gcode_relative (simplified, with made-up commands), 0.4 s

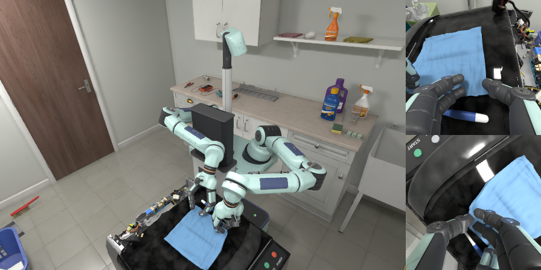R -490 -344 1009, -3 18 -98, -80 59 13, 0, tips 0 -10 177, 15 9 178, -15 9 179. L -494 -191 1008, -56 -8 -82, -14 99 0, 36, tips 0 30 176, 15 -29 178, -15 -29 178. Camera -961 -733 1869, 59 60 -54, 69 -73 -6

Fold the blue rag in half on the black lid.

T1 G91 G1 X-0.1 Y-0.1 Z0.8
T2 G91 G1 X2.0 Y-4.7 Z-0.9 A-2.2 B-0.3 C-2.7 S22.5
T2 M100 (thumb) 0.0 -4.3 -0.1
T2 M100 (index) 0.0 5.1 0.0
T2 M100 (middle) 0.0 5.5 -0.1
